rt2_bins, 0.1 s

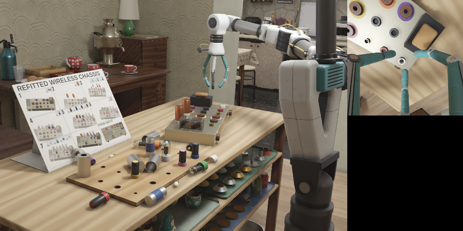R 709 -439 157, 0 0 -100, 50 -87 0, 45, tips 0 -29 199, 25 14 199, -25 14 199. Base. Camera -419 1092 548, 64 -71 -28, -74 -68 3

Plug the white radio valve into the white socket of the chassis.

0 125 134 131 128 128 128 189 128 128 128 128 128 128 128 128 128 128 128 128
